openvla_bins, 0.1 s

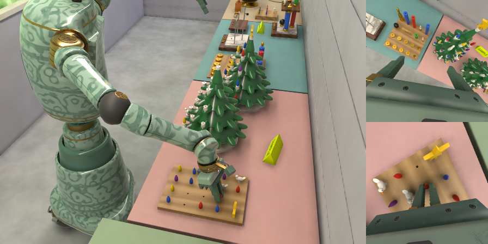R 120 247 1138, 28 85 45, -49 52 -70, 12. L 103 -535 1579, 50 70 50, 0 58 -81, 110. Base. Camera 901, -1 -81 -59

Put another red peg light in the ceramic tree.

128 126 127 128 128 128 15 128 128 128 128 128 128 255 128 128 128
